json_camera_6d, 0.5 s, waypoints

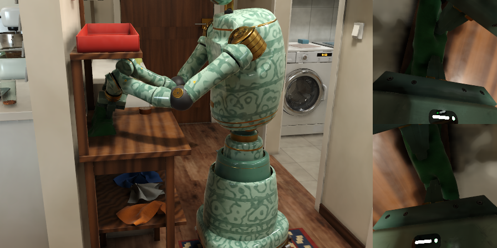R -351 -69 1741, -44 88 19, -88 -37 -29, 0. L -334 -34 1679, -28 66 70, 95 11 28, 0. Base. Camera 1324, 0 -95 -31
{"right": {"position": [-0.351, -0.069, 1.741], "rotation": [0.186, 0.298, -0.936, -0.880, -0.373, -0.293], "gripper": 0.000}, "left": {"position": [-0.334, -0.034, 1.679], "rotation": [-0.104, -0.747, 0.656, 0.954, 0.112, 0.279], "gripper": 0.000}, "base": [0.000, 0.000, 0.000]}

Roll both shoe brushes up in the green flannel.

{"right": {"position": [-0.359, -0.068, 1.739], "rotation": [0.185, 0.298, -0.936, -0.880, -0.374, -0.293], "gripper": 0.000}, "left": {"position": [-0.333, -0.028, 1.681], "rotation": [-0.107, -0.742, 0.661, 0.955, 0.108, 0.275], "gripper": 0.000}, "base": [0.000, 0.000, 0.000]}
